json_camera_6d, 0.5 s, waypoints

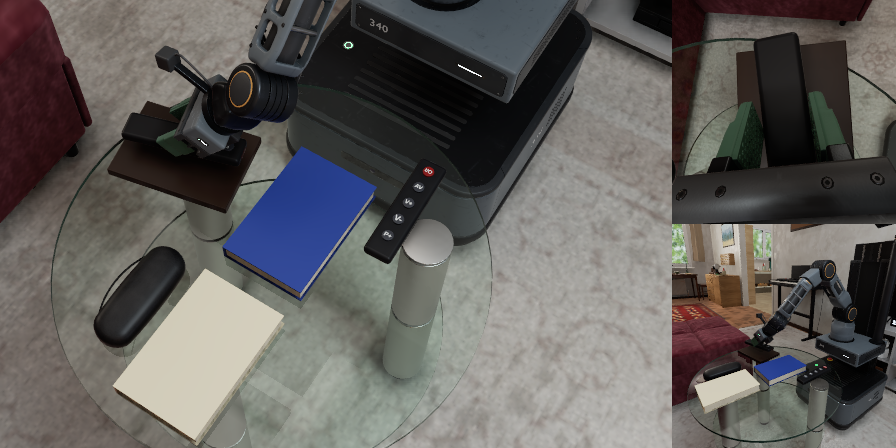R -225 -134 1347, -69 18 70, 27 -83 48, 43. Camera 1187, 2 -49 -87
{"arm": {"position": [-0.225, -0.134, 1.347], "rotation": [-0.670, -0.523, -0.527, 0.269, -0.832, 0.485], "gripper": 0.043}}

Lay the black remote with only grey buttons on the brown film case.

{"arm": {"position": [-0.230, -0.123, 1.370], "rotation": [-0.670, -0.523, -0.526, 0.269, -0.832, 0.485], "gripper": 0.033}}
